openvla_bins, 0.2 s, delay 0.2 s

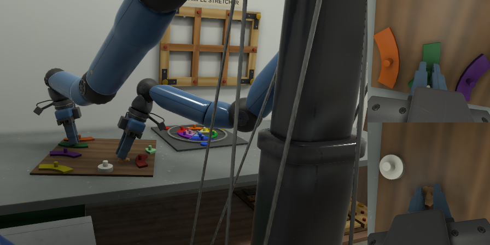R -202 100 1052, -40 91 10, -35 -26 90, 18. L -396 64 1164, 17 95 27, 9 26 -96, 11. Base. Camera 409, 4 -97 -26

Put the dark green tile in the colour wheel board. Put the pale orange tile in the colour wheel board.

128 127 128 128 128 128 1 128 127 128 128 128 128 0 128 128 128
